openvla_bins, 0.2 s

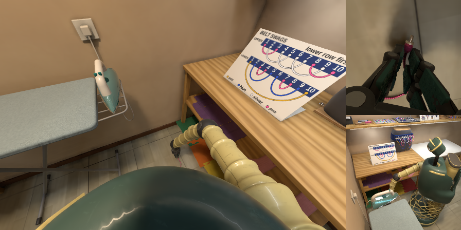R 42 413 1228, 10 66 75, 99 1 -13, 12. Head 12 50. Camera 1257, 0 -64 -77

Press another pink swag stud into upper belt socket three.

116 112 100 128 128 128 0 128 128
